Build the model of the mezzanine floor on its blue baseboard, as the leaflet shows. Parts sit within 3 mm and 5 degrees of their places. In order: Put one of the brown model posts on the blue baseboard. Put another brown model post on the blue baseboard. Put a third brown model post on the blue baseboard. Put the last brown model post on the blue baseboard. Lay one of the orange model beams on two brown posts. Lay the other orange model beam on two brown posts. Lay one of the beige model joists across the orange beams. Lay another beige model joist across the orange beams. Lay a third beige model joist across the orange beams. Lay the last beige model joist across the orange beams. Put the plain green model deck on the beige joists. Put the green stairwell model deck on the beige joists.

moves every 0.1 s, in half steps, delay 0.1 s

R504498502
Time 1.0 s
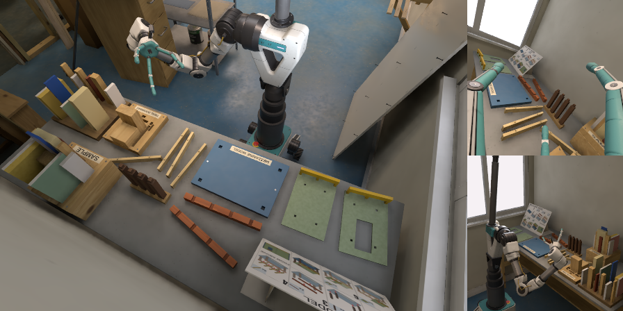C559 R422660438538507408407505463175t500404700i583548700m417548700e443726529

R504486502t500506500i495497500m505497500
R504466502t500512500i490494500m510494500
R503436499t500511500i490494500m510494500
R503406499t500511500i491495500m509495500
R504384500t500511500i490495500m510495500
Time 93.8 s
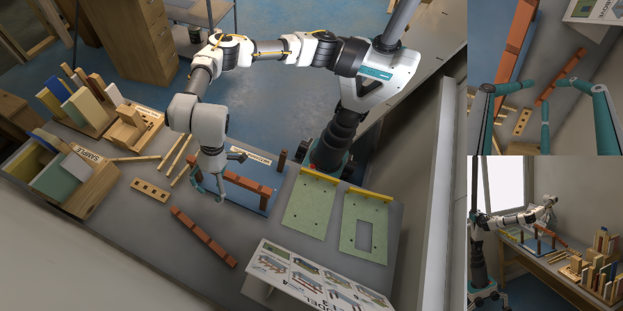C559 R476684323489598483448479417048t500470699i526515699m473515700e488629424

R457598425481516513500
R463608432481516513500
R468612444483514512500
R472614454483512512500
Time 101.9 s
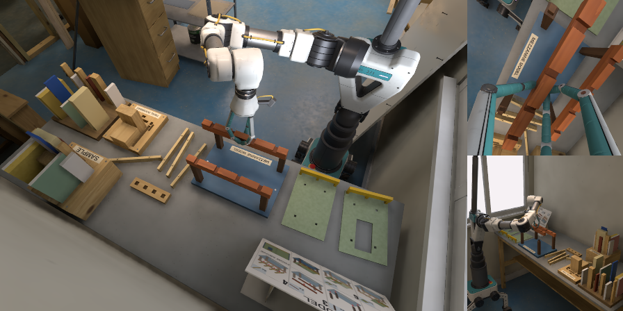C559 R502679372493599489456487411012t500475698i504505699m497505699e483633461

R525532538e502516543
R514526517
hold
hold
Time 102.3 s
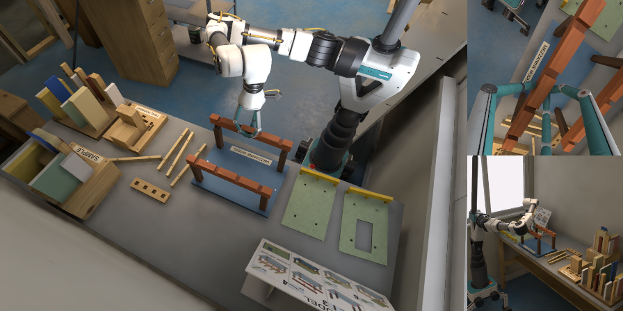C559 R507684381493599490456488411012t500475698i504505699m497505699e484636469

hold
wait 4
R503498499
hold
hold
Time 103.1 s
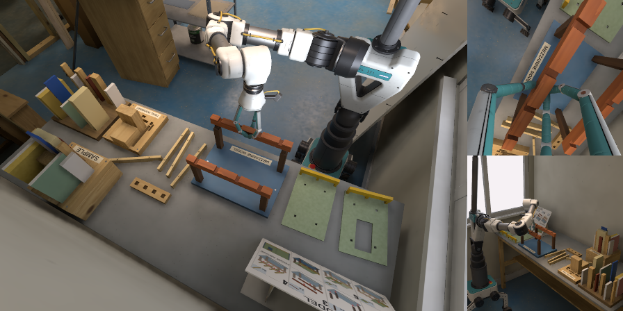C559 R507685381494599490456488411012t500475698i504505699m497505699e484636469

R503498499
R503502499
R501506498
R501510498
R501510498
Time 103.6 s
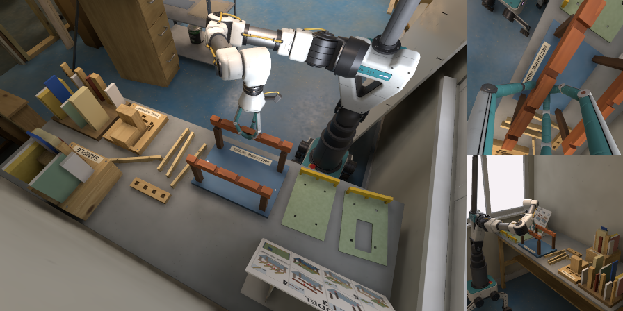C559 R507686381494599490456488411012t500475698i504505699m497505699e484636469

R502508501
R502508501
R504506502
R504508502
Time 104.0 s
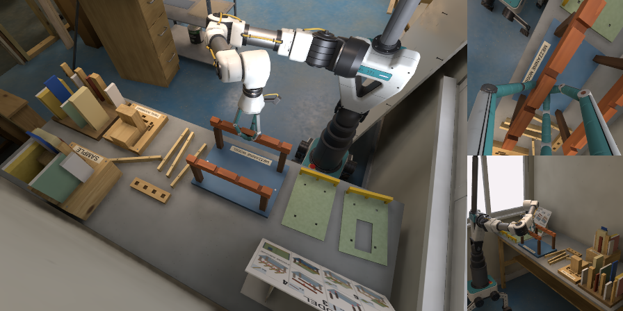C559 R506688381494599490456488411012t500475698i504505699m497505699e484637469

R504508500
R504510502
R502508501
R502508501
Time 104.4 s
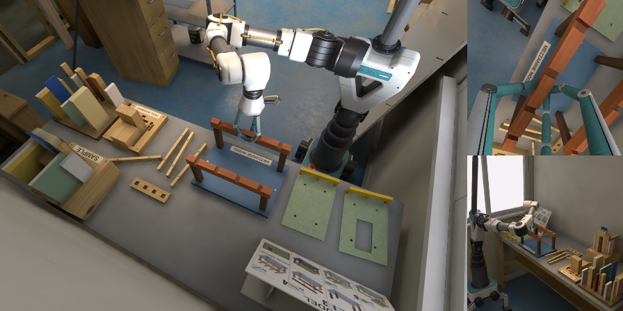C559 R507690381494599490456488411012t500475698i504505699m497505699e484638470

R502508501
R504508500
hold
hold
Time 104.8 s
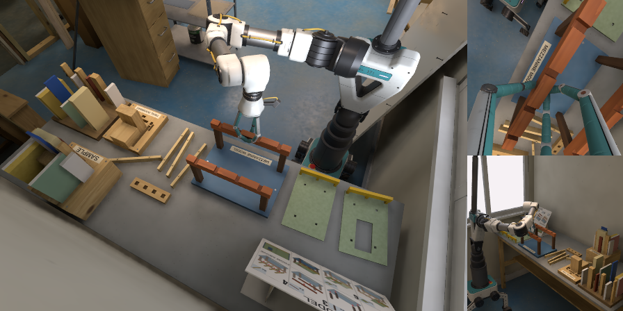C559 R507691381494599490456488411012t500475698i504505699m497505699e484638470

hold
R502500501
hold
R502496501
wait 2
R504498500
Rt500533488i462476475m539475474
Rt500514496i483489492m517489492
Rt500499500i501500500m499500500
